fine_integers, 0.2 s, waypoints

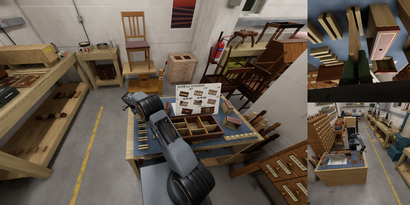R 587 155 896, -2 -39 -92, 100 -6 0, 5. Base. Head -11 45. Camera 20 151 1562, 70 -14 -70, -19 -98 0
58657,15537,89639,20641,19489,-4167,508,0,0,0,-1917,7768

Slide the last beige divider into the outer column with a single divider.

56342,8856,94639,20710,19437,-4218,8,3,0,-10,-1916,7767
